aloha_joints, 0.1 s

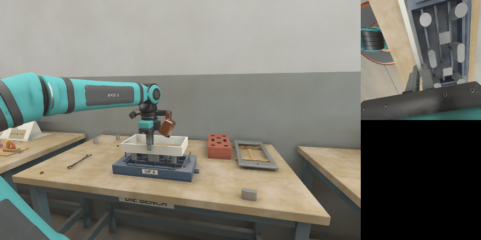R joints 14 -26 119 0 87 72, 383 -80 137, -1 0 -100, 100 7 -1, 7. Camera -264 -402 408, 94 27 -21, 28 -96 -1
[0.242, -0.450, 2.075, -0.001, 1.522, 1.259, 0.07]

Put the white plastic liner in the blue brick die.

[0.244, -0.453, 2.114, 0.001, 1.479, 1.257, 0.00]
